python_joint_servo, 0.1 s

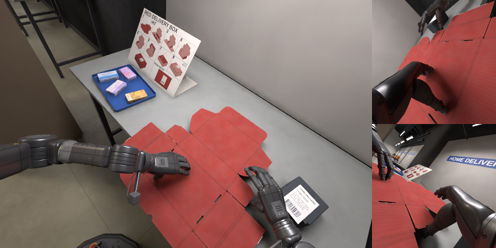R joints 47 24 -22 51 114 -60 -85, 644 -171 58, 37 62 -70, 36 60 72, 96, tips 14 -13 123, 21 106 124, 4 106 126, -13 107 122, -28 104 102. L joints 38 28 -51 112 22 -67 22, 486 50 17, 23 0 -97, -79 58 -19, 96, tips 15 13 123, 21 -106 124, 4 -107 125, -13 -107 122, -28 -104 102. Torso joints 298. Base. Camera 295 -118 635, 50 38 -78, 71 -70 11
right.servo_j([0.813, 0.423, -0.382, 0.882, 1.987, -1.039, -1.490])
right.gripper.move(0.096)
right.move_thumb(0.014, -0.013, 0.123)
right.move_index(0.021, 0.106, 0.124)
right.move_middle(0.004, 0.106, 0.126)
right.move_ring(-0.013, 0.107, 0.122)
right.move_little(-0.028, 0.104, 0.102)
left.servo_j([0.657, 0.491, -0.890, 1.946, 0.385, -1.173, 0.384])
left.gripper.move(0.096)
left.move_thumb(0.015, 0.013, 0.123)
left.move_index(0.021, -0.106, 0.124)
left.move_middle(0.004, -0.107, 0.125)
left.move_ring(-0.013, -0.107, 0.122)
left.move_little(-0.028, -0.104, 0.102)
torso.move(0.298)
base.move(0.000, 0.000, 0.000)

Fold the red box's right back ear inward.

right.servo_j([0.809, 0.445, -0.429, 0.968, 1.972, -0.961, -1.407])
right.move_thumb(0.015, -0.012, 0.123)
left.servo_j([0.687, 0.480, -0.881, 1.895, 0.484, -1.202, 0.363])
left.move_thumb(0.016, 0.011, 0.124)
